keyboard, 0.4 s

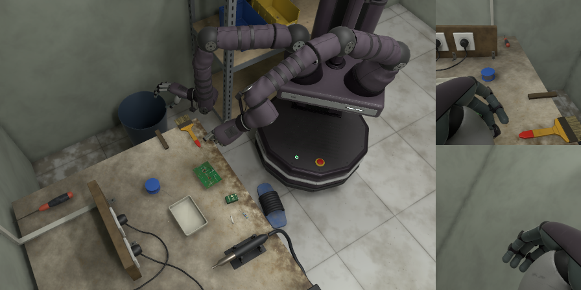R -278 1474 1212, -73 68 4, -63 -70 33, 62, tips 15 3 140, 21 80 141, 4 81 141, -12 81 136, -27 83 121. L -15 1182 828, -33 80 50, 79 -6 62, 17, tips 15 -18 122, 15 -66 123, 7 -35 80, -9 -32 70, -22 -32 63. Camera 1965, 0 84 54, 100 0 0

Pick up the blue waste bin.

R> d17 f73 w40 i9 q4 j2 L> a54 f48 w30 k7 e6 l2
